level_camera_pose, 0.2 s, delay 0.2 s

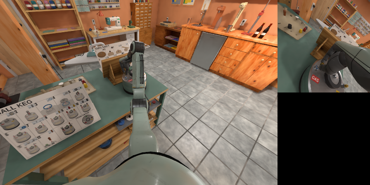R -109 432 662, -3 100 4, -65 -5 76, 0, tips 19 43 149, 21 69 151, 8 54 78, -13 51 69. Base. Head 21 45. Camera 638, 0 71 71, 100 0 0
R473608416497600504435495576000t500500500i500500500m500500500r500500500 B500500500 E500500

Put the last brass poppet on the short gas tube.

R473610416497600504435495576000t500508498i501493498m500499501r500500501
